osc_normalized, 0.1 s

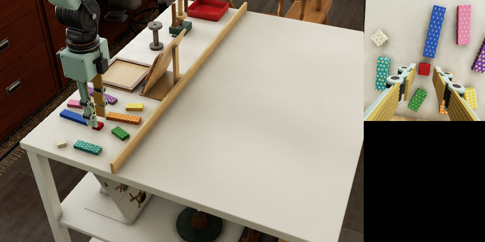R 756 -120 851, 0 0 -100, 100 -7 0, 40. Base. Camera -192 -751 1716, 73 27 -63, 33 -94 -2

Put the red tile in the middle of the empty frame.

[-0.002, 0.006, -0.051, 0.000, 0.000, 0.000, 0.55, 0.000, 0.000, 0.000]
